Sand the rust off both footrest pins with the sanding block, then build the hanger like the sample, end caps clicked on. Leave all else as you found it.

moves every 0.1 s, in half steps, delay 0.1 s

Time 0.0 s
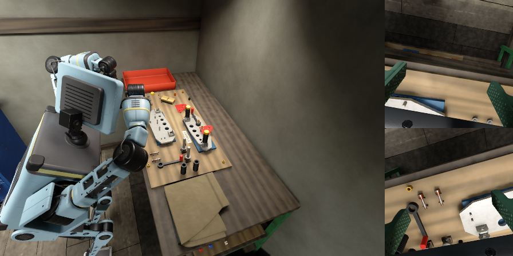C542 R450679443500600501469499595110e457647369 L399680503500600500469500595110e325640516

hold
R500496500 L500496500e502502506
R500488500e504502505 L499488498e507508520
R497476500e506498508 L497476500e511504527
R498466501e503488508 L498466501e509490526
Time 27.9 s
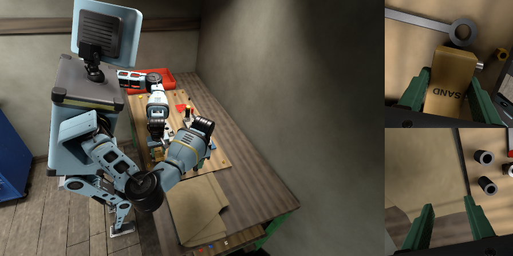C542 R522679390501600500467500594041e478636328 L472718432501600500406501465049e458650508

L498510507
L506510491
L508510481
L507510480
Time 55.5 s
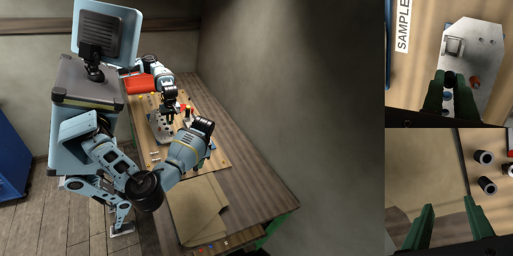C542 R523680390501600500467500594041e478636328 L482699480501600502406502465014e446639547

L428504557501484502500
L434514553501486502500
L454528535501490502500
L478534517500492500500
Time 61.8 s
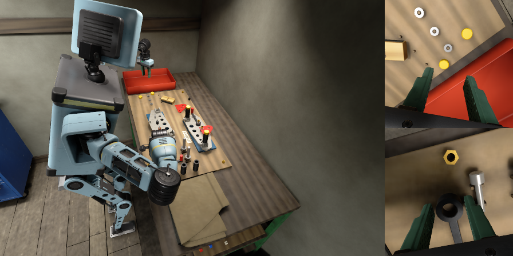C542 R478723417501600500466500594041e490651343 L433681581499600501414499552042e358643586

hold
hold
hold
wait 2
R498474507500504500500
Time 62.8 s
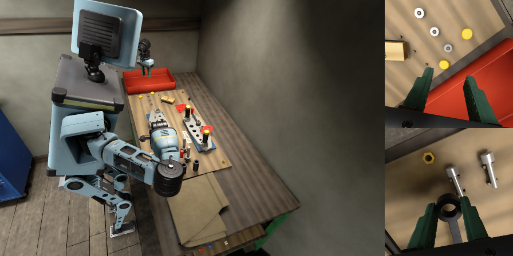C542 R477713425500600500486500599031e493647348 L433681581499600501414499552042e358643586

R486472601502570499500e536490613
R486480604502572499500e529494617
R485482602502572499500e517494615
R485482602499572498500e511492610
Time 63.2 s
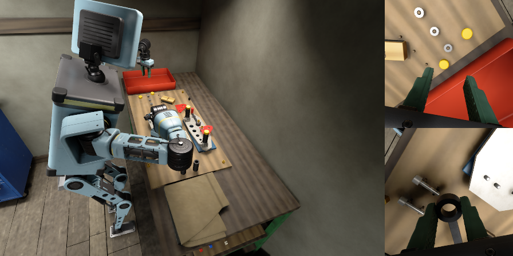C542 R474707447499600500539500592031e501644373 L433681581499600501414499552042e358643586

R485482602499572498500e501492610
R486484601500570497500e493494603
R487486595502566499500e487494595
R489498574500552500500e487500573
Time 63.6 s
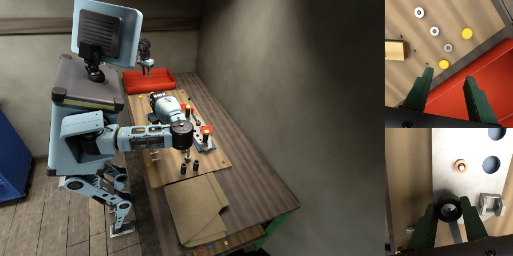C542 R470703470500600500581500558031e502643397 L433681581499600501414499552042e358643586

R494508548500534500500e490504546
R498508524502518499500
R500504507500508497500
hold
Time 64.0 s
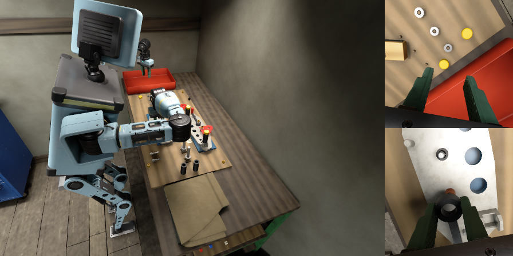C542 R469705479500600501592500538031e500644408 L433681581499600501414499552042e358643586

R500498500
hold
hold
R500498500497500500500
R500500500
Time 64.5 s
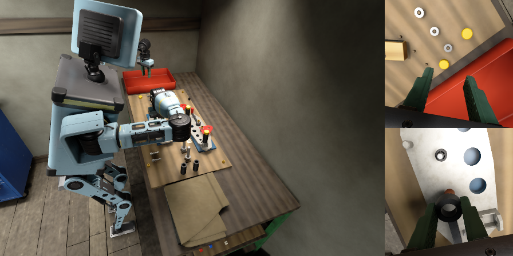C542 R469705479500600501593499538031e499643409 L433681581499600501414499552042e358643586

R501504502
R500510500
R500516500
R502520499
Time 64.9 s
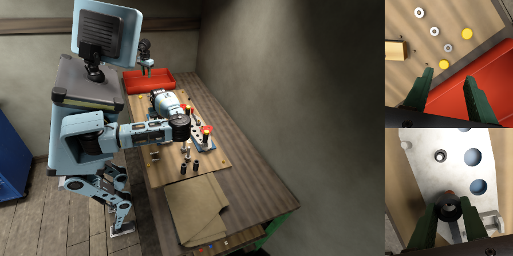C542 R469706480500600500593500538031e499644409 L433681581499600501414499552042e358643586

R502516499
R500512500
hold
hold
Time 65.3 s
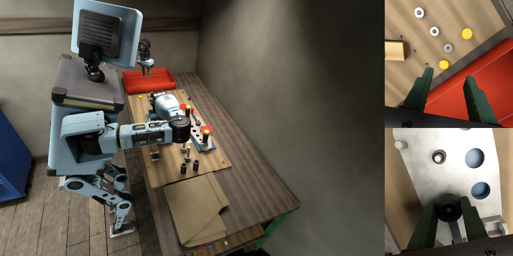C542 R469710480500600500593500538031e499646409 L433681581499600501414499552042e358643586

hold
R502506499
R500514500
R500518500
R499516498
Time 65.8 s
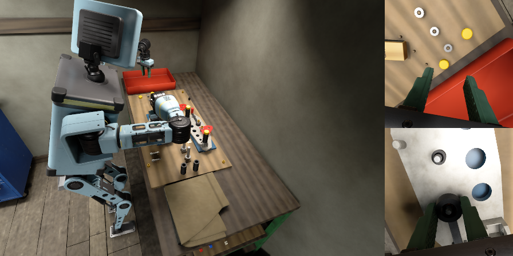C542 R469712480500600500593500538031e499648409 L433681581499600501414499552042e358643586

R499508498
hold
hold
R500500500500502500515
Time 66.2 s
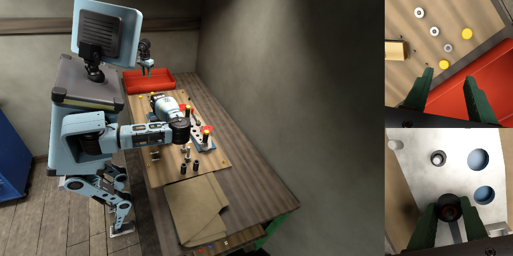C542 R469714480501600500593500538031e499649410 L433681581499600501414499552042e358643586

hold
hold
hold
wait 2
R503472498 L500524500
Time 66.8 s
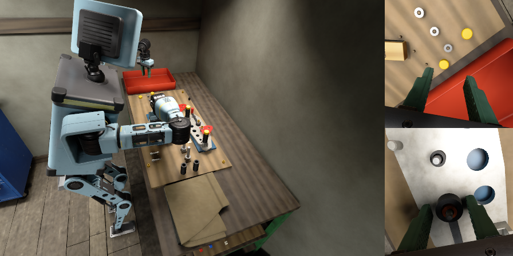C542 R469714480501600500593500537046e499649410 L433681581499600501414499552042e358643586

R509442496500498500500 L500550500
R527422487500492500500 L500572500
R546418475500486500492 L502586499
R566428465500480500500 L502594499
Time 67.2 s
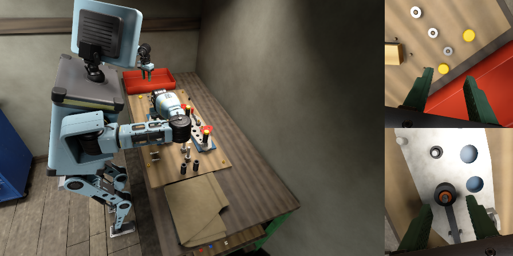C542 R472703478501600500592500539046e500643407 L432691581499600501414499552042e356644586

R581442458498476501500 L500592500
R589456455498476501500 L500574500
R592464452500476500500 L500552500
R594472451500476500500 L500530500
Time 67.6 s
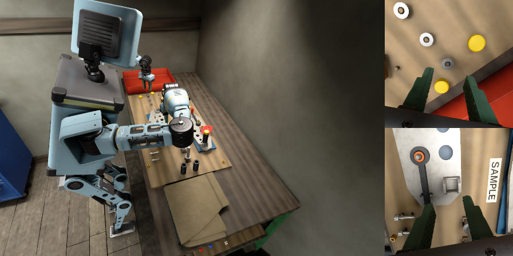C542 R489690469500600500584500554038e502637393 L432710581499600501415499552042e356647586

R595478450500476500500 L500512500
R595482450500476500500 L500504500
R596484452499474498500e496492462
R596484452499474498500
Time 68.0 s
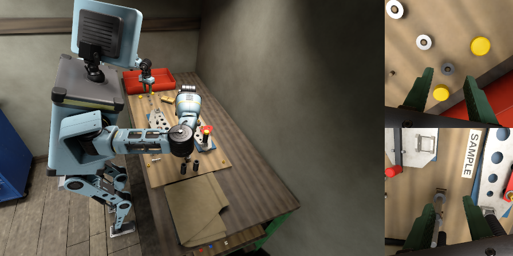C542 R510684458499600500573501569038e502637381 L432714581499600501415499552042e356647586

R595484450499476498500
R595484450502476499500
R596484452502476499500
R598484450499474498500
